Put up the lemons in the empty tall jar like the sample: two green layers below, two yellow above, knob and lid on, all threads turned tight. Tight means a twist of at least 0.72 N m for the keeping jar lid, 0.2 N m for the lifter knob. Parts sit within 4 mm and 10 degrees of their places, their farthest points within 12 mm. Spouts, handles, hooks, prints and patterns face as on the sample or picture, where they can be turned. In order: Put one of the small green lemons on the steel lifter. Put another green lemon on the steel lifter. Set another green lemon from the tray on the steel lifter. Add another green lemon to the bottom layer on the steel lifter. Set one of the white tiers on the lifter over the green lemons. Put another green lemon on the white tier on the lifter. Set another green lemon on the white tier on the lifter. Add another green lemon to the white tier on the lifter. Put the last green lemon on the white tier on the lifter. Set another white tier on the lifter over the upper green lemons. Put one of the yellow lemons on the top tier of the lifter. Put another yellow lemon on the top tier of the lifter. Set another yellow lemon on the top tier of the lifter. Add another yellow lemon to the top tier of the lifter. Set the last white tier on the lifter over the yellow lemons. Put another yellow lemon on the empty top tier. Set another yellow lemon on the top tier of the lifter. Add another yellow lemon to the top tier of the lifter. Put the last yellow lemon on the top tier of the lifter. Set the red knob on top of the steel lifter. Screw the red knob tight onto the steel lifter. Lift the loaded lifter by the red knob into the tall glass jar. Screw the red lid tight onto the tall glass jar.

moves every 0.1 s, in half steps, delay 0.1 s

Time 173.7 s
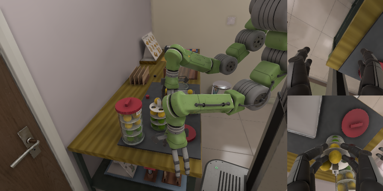C530 R527622435488599498518500402036t518473646i518525646m482527646r482473646e605584458 L524642361500600501479499598126t518574647i518426647m482426647r482574647e597588384

Rt500498500m500503500r500497500
Rm500501500
R504496501
R509480502
R513462503
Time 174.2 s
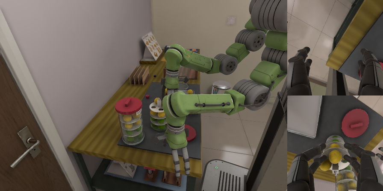C530 R527622435488599498518500402046t518469647i518531647m482531646r482469646e605584458 L524642361500600501479499598126t518574647i518426647m482426647r482574647e597588384

R517450504
R519450505
R514468514500506500500
R510486529499514502500
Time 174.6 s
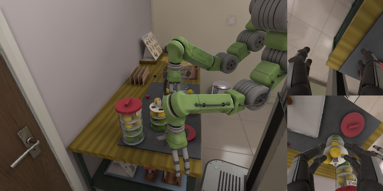C530 R530613436487599497518500402046t518469647i518531647m482531646r482469646e605582458 L524642361500600501479499598126t518574647i518426647m482426647r482574647e597588384

R510506550497522503500
R509520570496530502500
R510530591496540502500
R512536604494548501500
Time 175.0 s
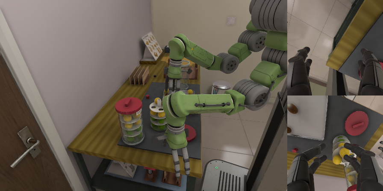C530 R531613446485599498502498400046t518469647i518531647m482531646r482469646e608585463 L524642361500600501479499598126t518574647i518426647m482426647r482574647e597588384

R514542608494554498500
R514544611494558495500
R511542608495560493500
R510542610495562493500
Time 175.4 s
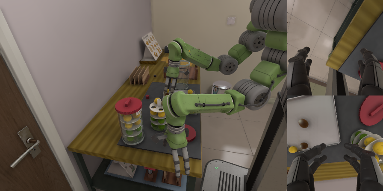C530 R534622469486599498463493407046t518469647i518531647m482531646r482469646e613590472 L524642361500600501479499598126t518574647i518426647m482426647r482574647e597588384

R508544609496560492500
R508542609498560490500
R507540610498558490500
R507538610499554492500
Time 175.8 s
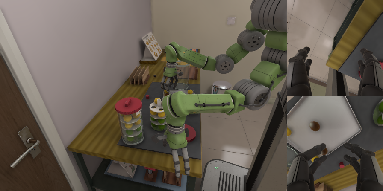C530 R535632494493600500424494435046t518469647i518531647m482531646r482469646e613591480 L524642361500600501479499598126t518574647i518426647m482426647r482574647e597588384

R507536604499548494500
R506534596499542494500
R505528572501532496500
R503520544501520498500
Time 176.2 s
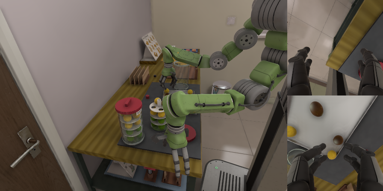C530 R536641517499600499406499467046t518469647i518531647m482531646r482469646e609589489 L524642361500600501479499598126t518574647i518426647m482426647r482574647e597588384

R502510520
R503502505502502501500
hold
R501498498
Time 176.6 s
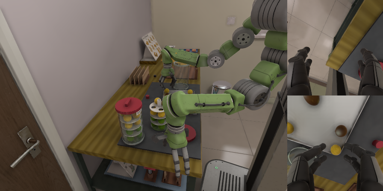C530 R537644523500600500403500476046t518469647i518531647m482531646r482469646e607587492 L524642361500600500479500598126t518574647i518426647m482426647r482574647e598588384

R501502498
R500518500
R500534500
R500540500500500500500
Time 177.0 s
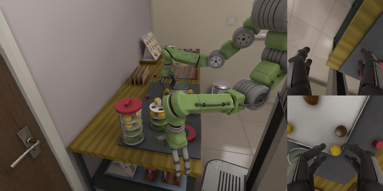C530 R537646523500600500403500476046t518469647i518531647m482531646r482469646e607588492 L524642361500600500479499598126t518574647i518426647m482426647r482574647e597588384

R501538498
R501522498
hold
R503498500
